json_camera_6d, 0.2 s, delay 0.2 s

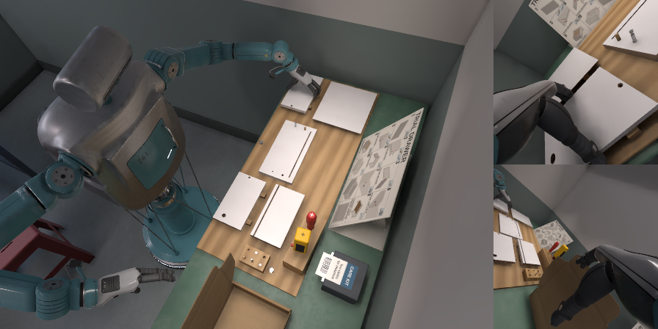R -241 303 863, 51 36 78, 83 -45 -33, 96, tips 15 -12 123, 21 106 124, 4 106 125. L 250 -323 1494, 15 43 89, -89 -34 31, 96, tips 20 23 119, 22 -106 121, 4 -107 122. Base. Camera 1172, -11 -51 -85
{"right": {"position": [-0.241, 0.303, 0.863], "rotation": [-0.237, -0.817, 0.526, 0.829, -0.453, -0.329], "gripper": 0.096, "thumb": [0.015, -0.012, 0.123], "index": [0.021, 0.106, 0.124], "middle": [0.004, 0.106, 0.125]}, "left": {"position": [0.250, -0.323, 1.494], "rotation": [-0.436, 0.836, -0.334, -0.888, -0.338, 0.312], "gripper": 0.096, "thumb": [0.020, 0.023, 0.119], "index": [0.022, -0.106, 0.121], "middle": [0.004, -0.107, 0.122]}, "base": [0.000, 0.000, 0.000]}

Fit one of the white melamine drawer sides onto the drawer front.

{"right": {"position": [-0.241, 0.303, 0.863], "rotation": [-0.237, -0.817, 0.526, 0.829, -0.453, -0.329], "gripper": 0.096, "thumb": [0.015, -0.012, 0.123], "index": [0.021, 0.106, 0.124], "middle": [0.004, 0.106, 0.125]}, "left": {"position": [0.250, -0.323, 1.494], "rotation": [-0.436, 0.836, -0.334, -0.888, -0.338, 0.312], "gripper": 0.096, "thumb": [0.016, -0.008, 0.126], "index": [0.021, -0.087, 0.126], "middle": [0.004, -0.087, 0.125]}, "base": [0.000, 0.000, 0.000]}
